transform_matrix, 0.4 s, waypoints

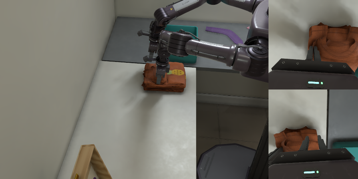R 647 -96 98, 14 8 -99, 33 -94 -3, 30. L 539 42 66, 10 3 -99, 34 -94 1, 3. Base. Camera 44 1364 1245, 33 -67 -66, -90 -43 -1
right matrix: 0.932 0.335 0.142 0.647 0.327 -0.942 0.078 -0.096 0.160 -0.026 -0.987 0.098; gripper: 0.030
left matrix: 0.936 0.338 0.098 0.539 0.337 -0.941 0.028 0.042 0.102 0.007 -0.995 0.066; gripper: 0.003
base: 0.000 0.000 0.000

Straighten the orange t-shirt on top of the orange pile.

right matrix: 0.928 0.334 0.164 0.647 0.329 -0.942 0.059 -0.104 0.174 -0.001 -0.985 0.105
left matrix: 0.936 0.338 0.098 0.538 0.336 -0.941 0.033 0.043 0.103 0.002 -0.995 0.062; gripper: 0.001
base: 0.000 0.001 0.000
